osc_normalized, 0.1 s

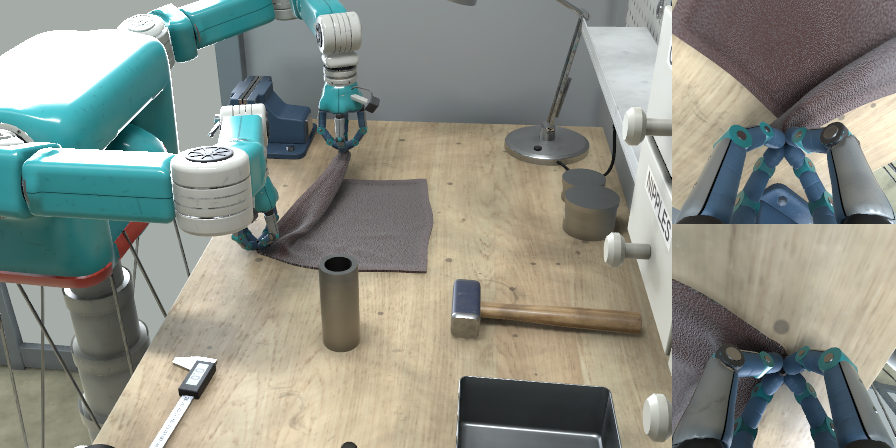R 321 -23 9, 1 0 -100, -85 52 0, 5, tips 0 -10 117, 8 0 116, 0 8 116, -9 0 117. L 431 222 84, 0 0 -100, 5 -100 0, 4, tips 0 10 120, 8 0 119, 0 -7 118, -7 0 118. Camera 662 -1116 696, -16 85 -50, 99 16 -4

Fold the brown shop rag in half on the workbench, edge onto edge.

[0.009, 0.001, 0.002, 0.000, 0.000, 0.000, 1.00, 0.000, 0.000, 0.000, 0.000, 0.000, 0.000, 0.000, 0.000, 0.000, 0.000, 0.000, 0.000, 0.000, 0.000, 0.000, 0.000, 0.000, 0.000, 1.00, 0.000, 0.000, 0.000, 0.000, 0.000, 0.000, 0.000, 0.000, 0.000, 0.000, 0.000, 0.000]
